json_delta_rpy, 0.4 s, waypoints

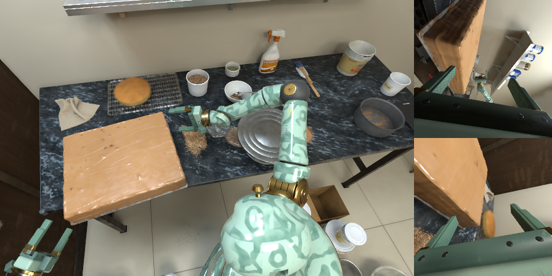R 602 -316 1031, 85 45 -27, 27 7 96, 110. L 654 251 1019, 33 -94 -4, 5 -3 100, 110. Camera 189 89 1779, 29 -46 -84, -83 -56 2

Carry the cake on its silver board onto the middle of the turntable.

{"right": {"position": {"x": 10.4, "y": 12.6, "z": -52.0}, "rotation": {"roll": -0.6, "pitch": 1.0, "yaw": 0.8}}, "left": {"position": {"x": 8.2, "y": -22.8, "z": -62.0}, "rotation": {"roll": 0.0, "pitch": 0.1, "yaw": -2.5}}}
